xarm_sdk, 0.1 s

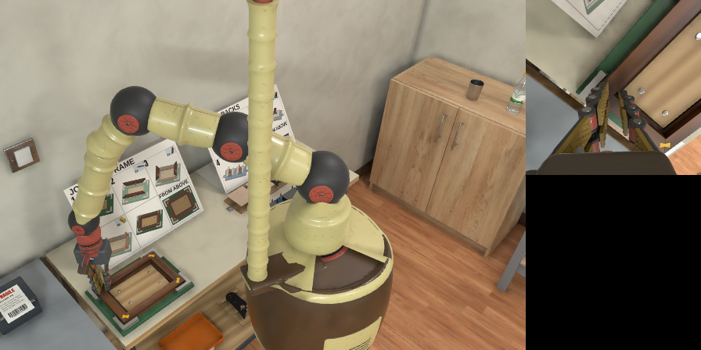R 361 533 50, 0 0 -100, -42 -91 1, 14. Base. Camera -712 530 1299, 69 -34 -64, -42 -91 3
arm.set_servo_cartesian([361.0, 533.5, 49.9, 179.7, 0.0, -24.8])
arm.set_gripper_position(92)
base.move(0.0, 0.0, 0.0)

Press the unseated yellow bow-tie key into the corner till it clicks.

arm.set_servo_cartesian([358.5, 528.0, 39.1, 179.4, 0.1, -24.9])
arm.set_gripper_position(94)
